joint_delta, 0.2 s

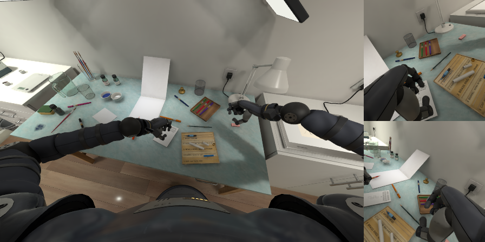R joints 42 81 -60 122 84 -26 21, 458 -228 241, 0 46 -89, 93 33 17, 11, tips 17 29 106, 18 65 108, 6 44 74, -10 40 66, -21 39 60. L joints 46 52 -76 124 35 -50 59, 422 75 147, -9 -28 -96, -90 43 -4, 11, tips 17 -29 106, 18 -65 108, 6 -43 74, -10 -40 66, -21 -39 60. Torso joints 749. Base. Head 0 55. Camera 122 0 699, 57 0 -82, 0 -100 0

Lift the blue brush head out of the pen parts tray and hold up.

R498488492488493461462501t500500500i500500500m500500501r500501500l500500500 L496499499498495503500501t501500500i500500500m500500500r500500500l501500500 B500500500
